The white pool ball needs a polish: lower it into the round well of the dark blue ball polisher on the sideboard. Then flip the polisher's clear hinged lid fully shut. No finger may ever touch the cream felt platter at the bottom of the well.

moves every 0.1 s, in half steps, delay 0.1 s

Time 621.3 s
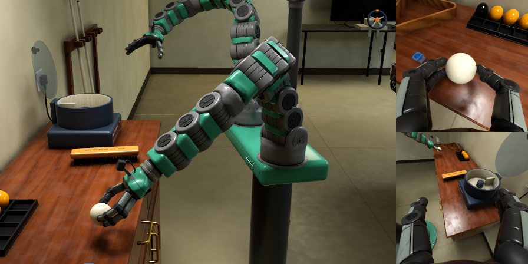C520 R443598762471543415404488527126t500425646i512574647m488574647e522543817 L442652520425559469463502593050t500533645i512466646m488466646e538574567

L479422583496520485500
L476432593496522485500e449414589
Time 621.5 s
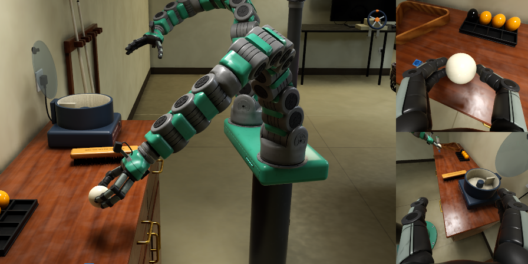C520 R443598762471543415404488527126t500425646i512574647m488574647e522542817 L440643527426561472468505595050t500533645i512466646m488466646e535563574

L475442596496522485500
L472446602496524485500
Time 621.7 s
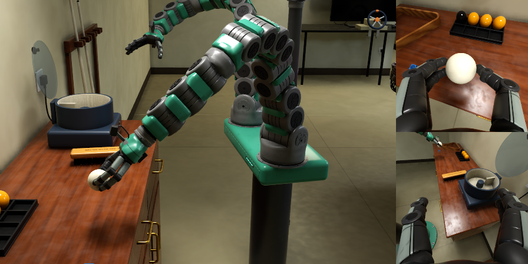C520 R443598762471543415404488527126t500425646i512574647m488574647e522542817 L438636536428565476475508597050t500533645i512466646m488466646e530554583

L471452604494524484500
L470458605494524484500
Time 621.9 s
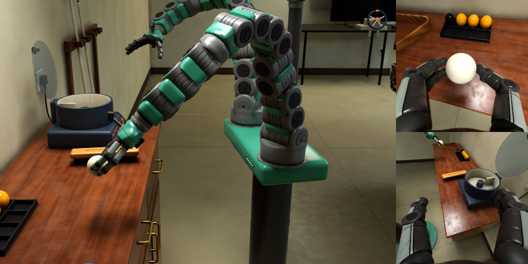C520 R443598762471543415404488527126t500425646i512574647m488574647e522542817 L436631547430568480483511598050t500533645i512466646m488466646e526548593

L470462607494526484500
L469464609495526482500
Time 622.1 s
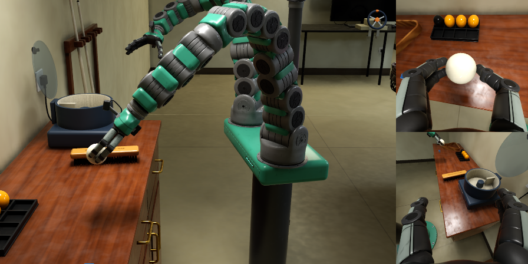C520 R443598762471543415404488527126t500425646i512574647m488574647e522542817 L433627557432572484492514599050t500533645i512466646m488466646e522543603

L470470612495526482500
L470474612495526482500
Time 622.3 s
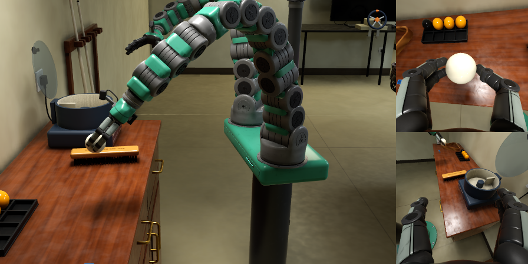C520 R443598762471543415404488527126t500425646i512574647m488574647e522542817 L430623569435575488502517599050t500533645i512466646m488466646e518540612

L469478613495526482500
L467478613495526482500
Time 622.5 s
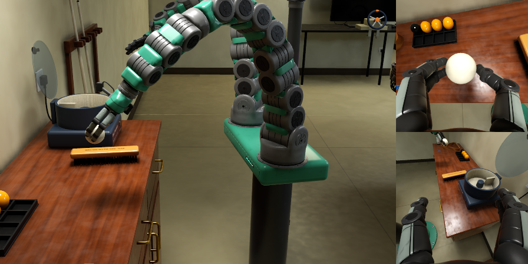C520 R443598762471543415404488527126t500425646i512574647m488574647e522542817 L428621580440579492511518598050t500533645i512466646m488466646e515539621

L468480615495528482500
L469482613495528482500
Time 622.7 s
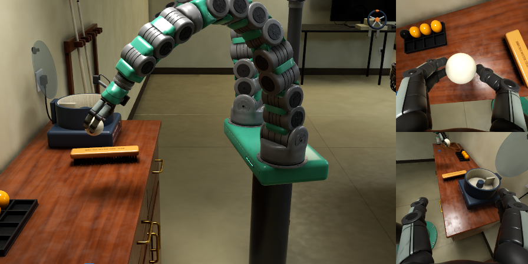C520 R443598762471543415404488527126t500425646i512574647m488574647e522542817 L424619592444583495521520596050t500533645i512466646m488466646e511538629

L466484614494526484500e465508570
L468488615495526482500
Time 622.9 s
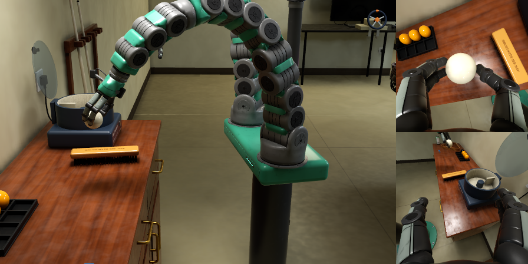C520 R443598762471543415404488527126t500425646i512574647m488574647e522542817 L422618603449586498531520593050t500533645i512466646m488466646e508538637

L467490617495526482500
L468492615494526484500
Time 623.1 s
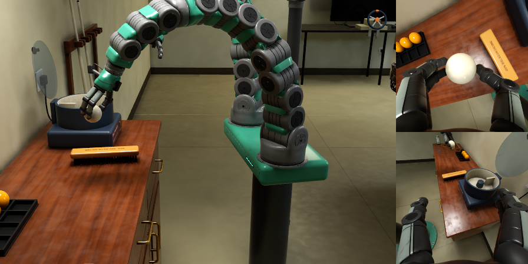C520 R443598762471543415404488527126t500425646i512574647m488574647e522542817 L419617615455589500540520589050t500533645i512466646m488466646e504539644

L468494615496526485500
L470498616497526483500
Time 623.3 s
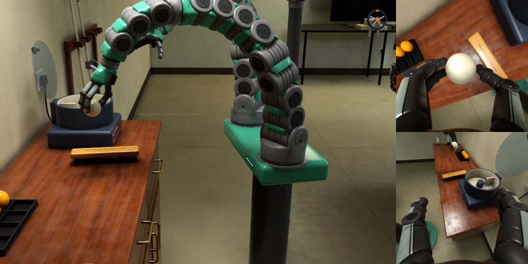C520 R443598762471543415404488527126t500425646i512574647m488574647e522542817 L416616627461592501549520585050t500533645i512466646m488466646e501540650

L467498617496524485500
L468498615496524485500
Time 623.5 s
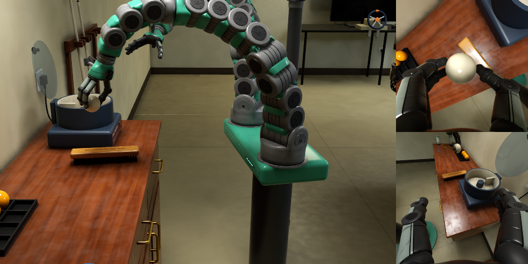C520 R443598762471543415404488527126t500425646i512574647m488574647e522542817 L413616638467594502557518580050t500533645i512466646m488466646e497542653

L470502612498522486500
L470502607497522488500e443532509
